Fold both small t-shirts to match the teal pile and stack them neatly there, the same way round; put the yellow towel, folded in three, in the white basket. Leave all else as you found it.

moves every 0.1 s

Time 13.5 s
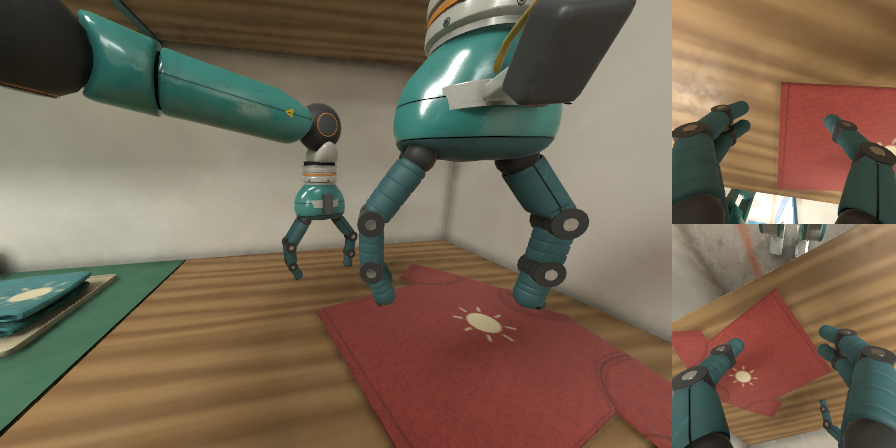C514 R521521286500600500401500514081t500447646i512544647m488544647e588445256 L495544345500600499592500540081t500553646i512455647m488455647e432472305 E518514

R502517497500493500500t500509500i500488500m500488500 L501508501t500491500i500512500m500512500
R502517497500493500500t500509500i500489500m500489500 L501507501t500491500i500512500m500512500
R503518497500493500500t500509500i500495500m500495500 L501507501t500491500i500505500m500505500
R503517498500493500500t500509500i500496500m500496500 L501507501t500492500i500505500m500505500
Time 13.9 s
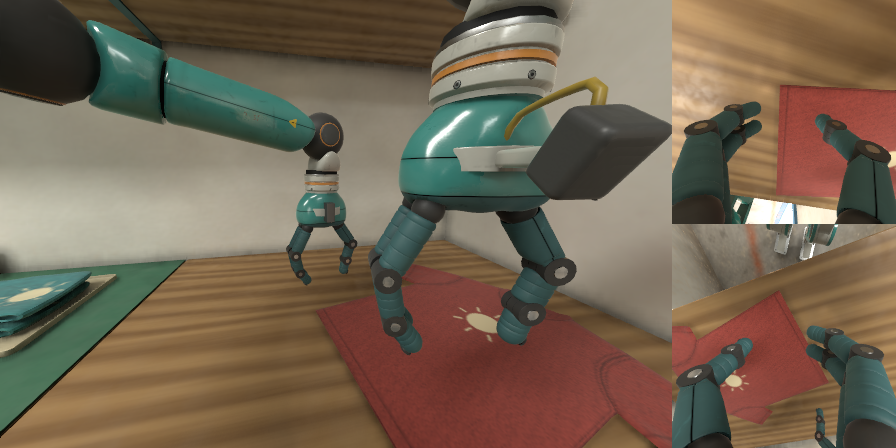C514 R522528285500600500400500503058t500457646i512532647m488532647e588449257 L495547345499600500592500540058t500543646i512468647m488468647e433474305 E518514

R503517497500494500500t500511500 L501508501t500489500
R502517497500493500500t500503499i500496499m500496499 L501508501t500498499i500504499m500504499
R502517497500493500500t500511498i500489498m500489498 L501507501t500489498i500510498m500510498
R502517498500493500500t500502500i500498500m500498500 L501507502t500498500i500501500m500501500
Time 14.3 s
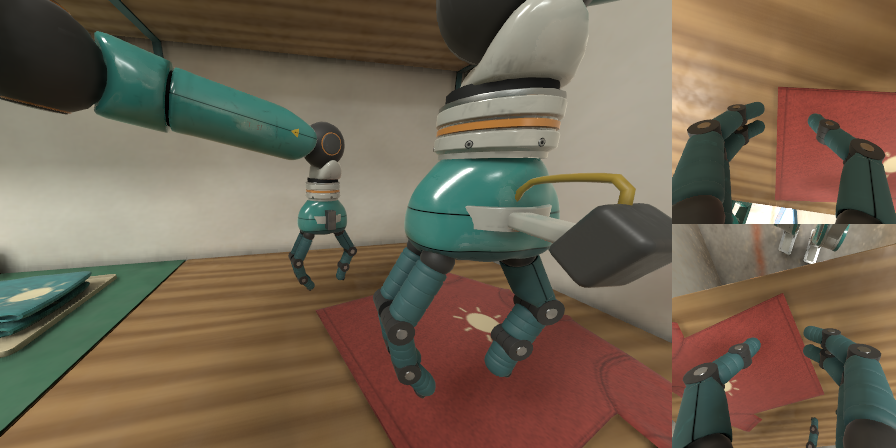C514 R523536284500600500400500493045t500466645i512528646m488528646e589454258 L495550346499600500592500540046t500535645i512472646m488472646e434476305 E518514

R503517497500493500500t500511498i500494499m500494499 L501507501t500490498i500505499m500505499
R503517497500494500500t500500501i500505501m500505501e501507501 L501507501t500500501i500495501m500495501
R503517497500494500500e500507501 L501507501
R502517497500493500500e500509501 L501508501
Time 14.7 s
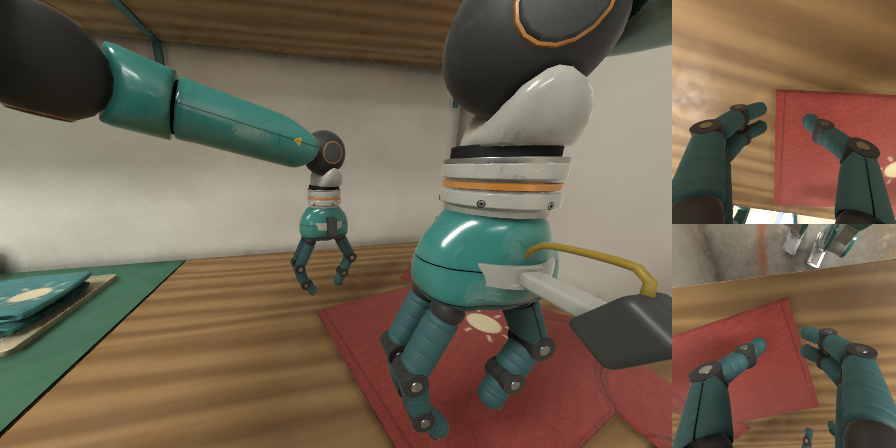C514 R525543283500600500401500484040t500471645i512527646m488527646e590457258 L496553346500600500592500540041t500530645i512472646m488472646e435478305 E518514

R502517497500493500500e501510501 L501508501t500501500i500498500m500498500
R502517498500493500500e501510502 L501508501
R502518498500493500500e501510502 L501508501
R503518497500493500500 L501508501
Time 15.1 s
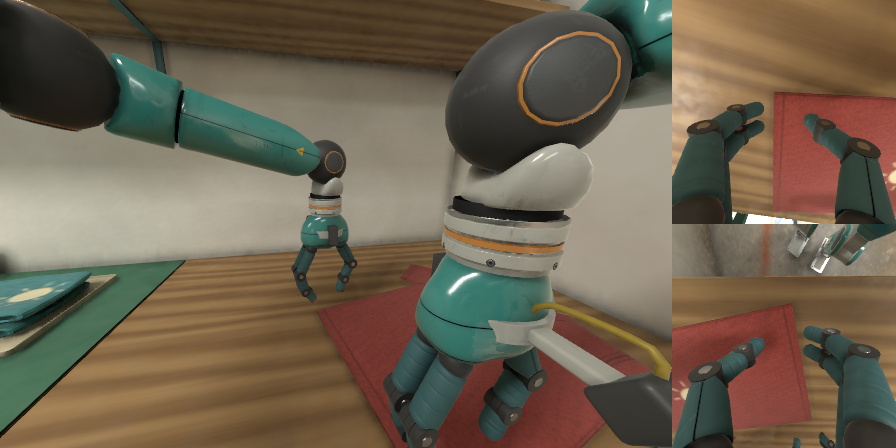C514 R525551282500600500404500473043t500469646i512529647m488529647e590462259 L496557346499600500592500540044t500531646i512470647m488470647e437480305 E518514

R503516497500493500500 L501506502
R502516497500493500500 L501507501
R502515498500494500500 L501507501
R502513498500495500500 L501506501
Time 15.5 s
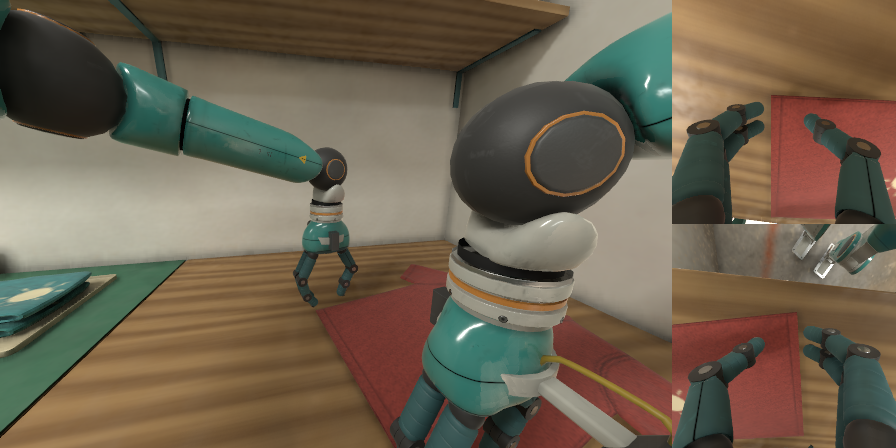C514 R527558280500600500407500464043t500469646i512529647m488529647e590466260 L497560347499600500592500540044t500531645i512470647m488470647e438482305 E518514

R502510498500497500500 L500504501
R501507499500498500500 L500503500
hold
R500501500
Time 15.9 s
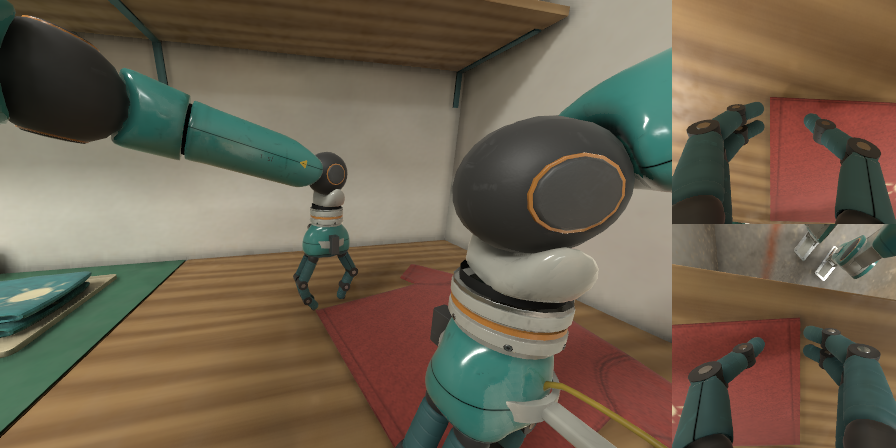C514 R527561280500600500408500460043t500469646i512529647m488529647e590468260 L497561347499600500592500540044t500531645i512470647m488470647e438483305 E518514

hold
hold
R500503500 L501502500
R500505501 L501505499
R500507502 L501507498
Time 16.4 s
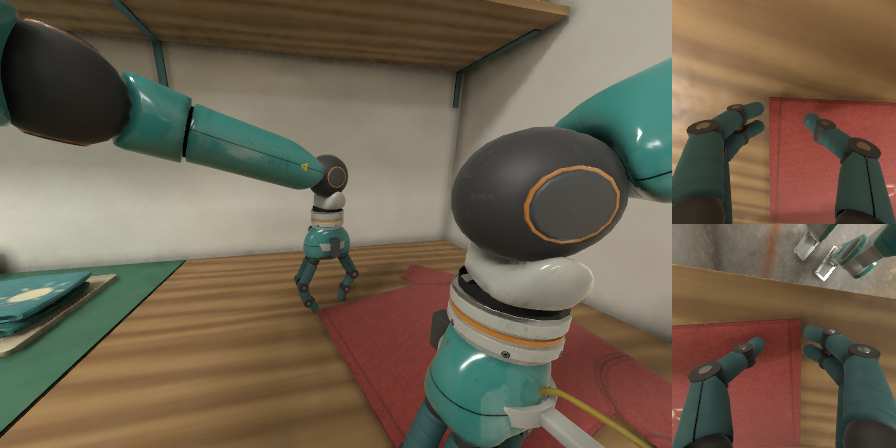C514 R527562280500600500408500461043t500469646i512529647m488529647e590469260 L497563347499600500592500540044t500531645i512470647m488470647e439483305 E518514

R500506502 L501506498
R500506501 L501506498
R500506501 L501506498
R500507502 L501507499
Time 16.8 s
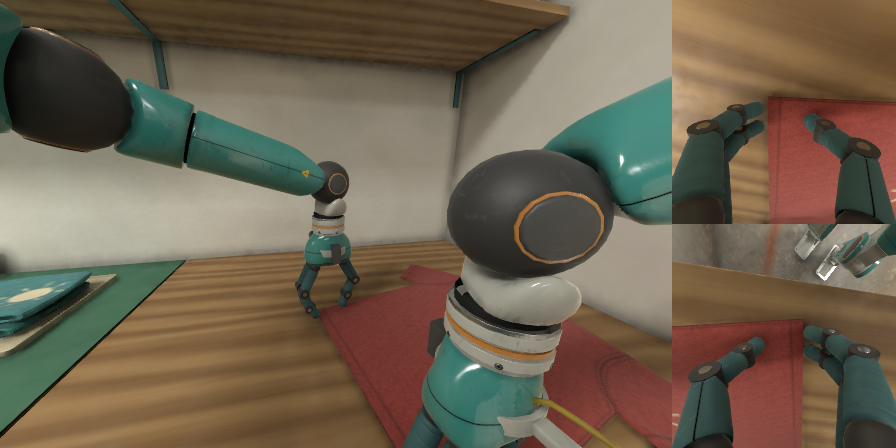C514 R527565281500600500408500461043t500469646i512529647m488529647e589471260 L498565346499600500592500540044t500531645i512470647m488470647e439484305 E518514

R500506502 L501506499
L500504499
R500501500
hold
hold
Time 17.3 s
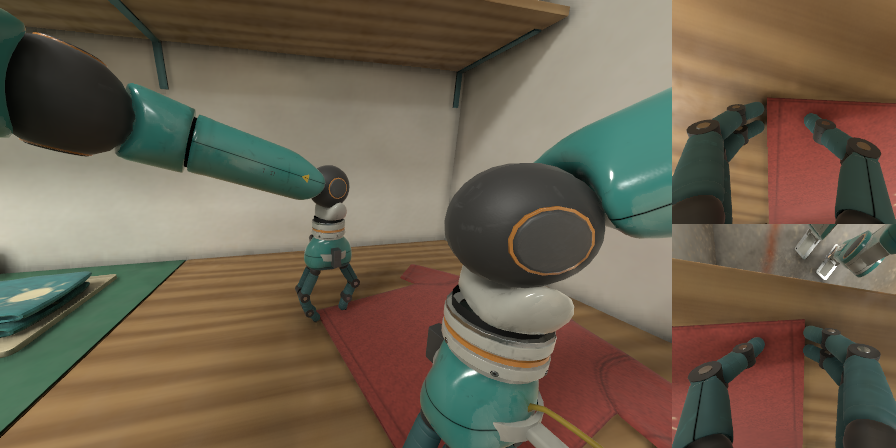C514 R527566281500600500408500461043t500469646i512529647m488529647e589472260 L498566346500600500592500540044t500531645i512470647m488470647e439485304 E518514

R500502500 L500502500
R500503500t500499500 L500504500
R500503500
R500503500500499501500t500499500
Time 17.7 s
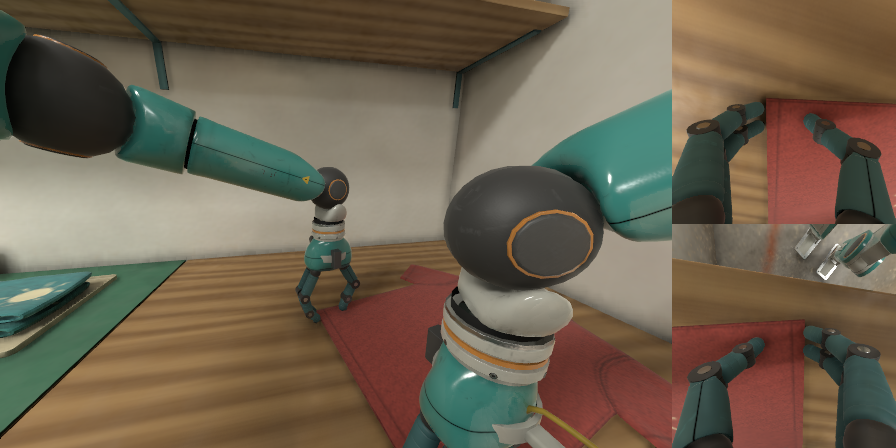C514 R527567281501600500408501461043t500469645i512529647m488529647e589473261 L498567346500600501592500540044t500531645i512470647m488470647e439486304 E518514

hold
hold
R500503500t500503500i500496500m500496500 Lt500496500i500504500m500504500
Rt500504500i500495500m500495500 L500503500i500505500m500505500
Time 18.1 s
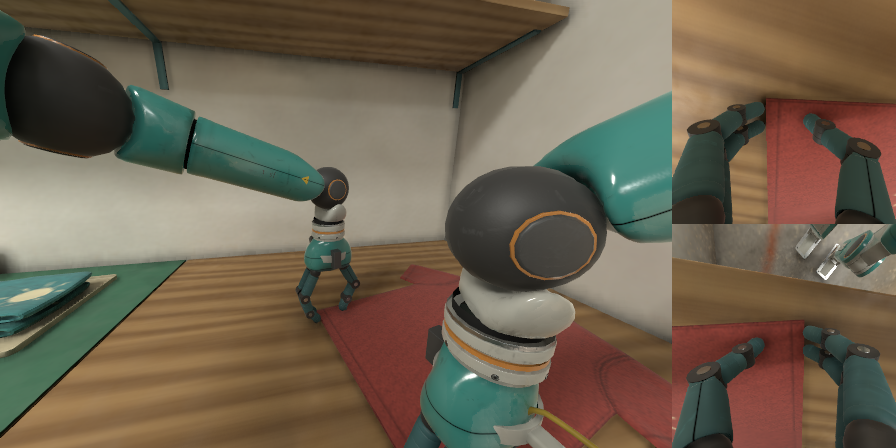C514 R527567281500600500408500460042t500469645i512528647m488528647e589473260 L498567346500600501592499540042t500530645i512471647m488471647e439486305 E518514

R500504500i500495500m500495500 Lt500496500i500505500m500505500
Rt500504500i500495500m500495500 Lt500496500i500505500m500505500
Rt500504500i500495500m500495500 Lt500496500i500505500m500505500
Rt500499500i500495500m500495500 Li500505500m500505500
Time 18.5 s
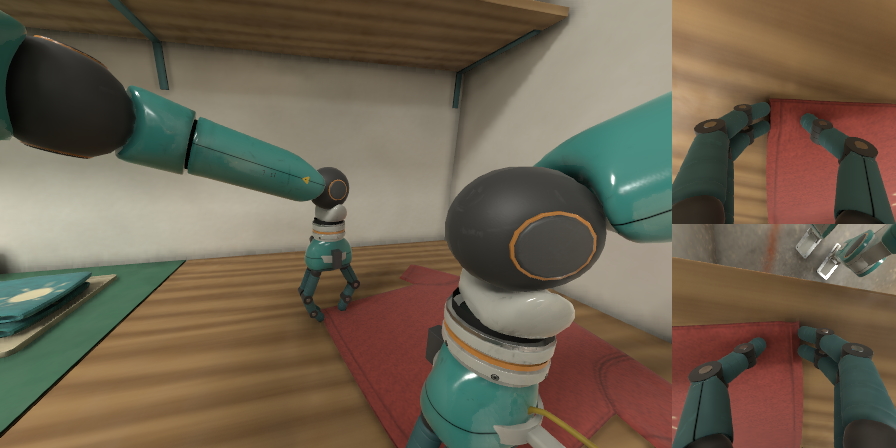C514 R527567282500600501408501460034t500471645i512522647m488523647e589473261 L498567346501600501592499540033t500527645i512477647m488477647e439486305 E518514

Ri500495500m500495500 Lt500496500i500505500m500505500
Ri500495500m500495500 Lt500496500i500505500m500505500
Ri500495500m500495500 Li500505500m500505500
Rt500499501i500495500m500495500 Lt500496500i500505500m500505500
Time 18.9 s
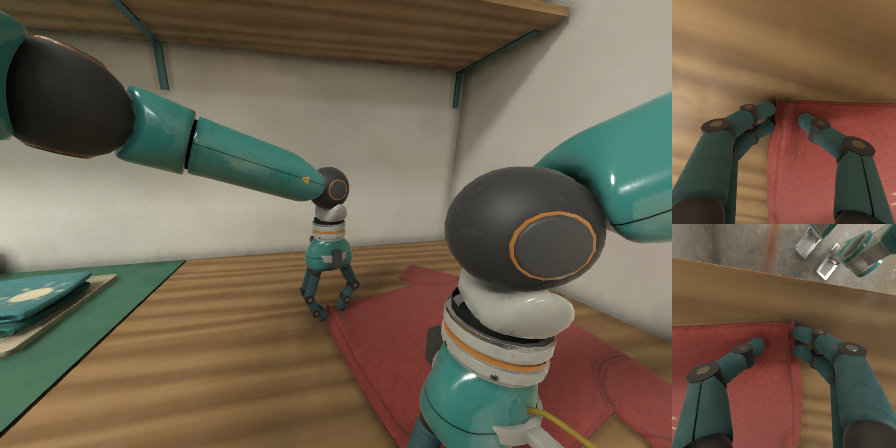C514 R527567281500600500408500460031t500470645i512517647m488518647e589473261 L498567346501600501592499540025t500525645i512483647m488483647e439486305 E518514

Ri500495500m500495500 Li500505500m500505500
Ri500495500m500495500 Lt500496500i500505500m500505500
Ri500495500m500495500 Li500505500m500505500
Ri500495500m500495500 Lt500496501i500505500m500505500
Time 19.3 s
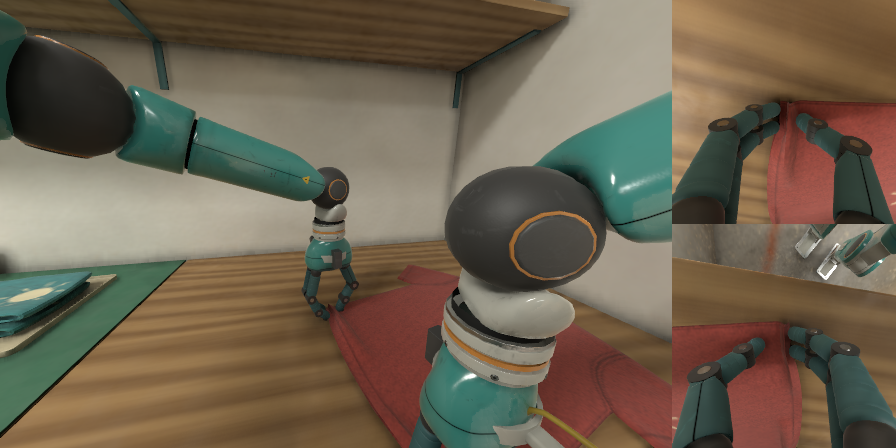C514 R527567281500600501408500460025t500470645i512512647m488512647e589473261 L498567346500600501592499540017t500522645i512488647m488488647e439486305 E518514

Ri500495500m500495500 Li500505500m500505500
Ri500495500m500495500 Lt500496500i500505500m500505500
Ri500495500m500495500 Lt500495500i500505500m500505500
Ri500495500m500495500 Lt500494500i500505500m500506500
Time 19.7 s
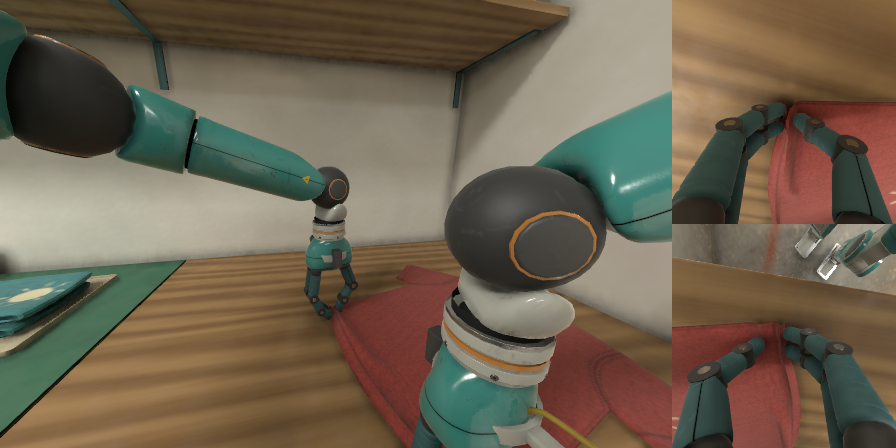C514 R527567281500600501408500460020t500470645i512507647m488507647e589473261 L498567346500600501592499540008t500519646i512494647m488493647e440486305 E518514

Ri500495500m500495500 Li500506500m500506500
Ri500494500m500494500 Lt500497500i500506500m500506500
Rt500504499i500496498m500496498 Lt500489496i500508496m500509496
Rt500516496i500489494m500489494 Lt500478490i500516491m500516491
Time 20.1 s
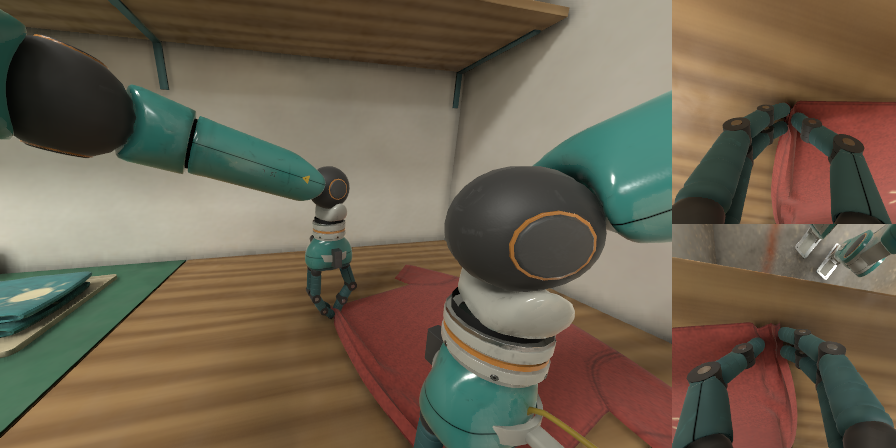C514 R527567281500600501408501460014t500470645i512501646m488502646e589473261 L498567346500600501592499540001t500516646i512498647m488498647e440486305 E518514

Rt500526491i500483490m500483490 Lt500470484i500521487m500521487
R500503500t500527490i500483490m500483490 Lt500471485i500520488
Rt500520492i500486492m500486492
Rm500486493
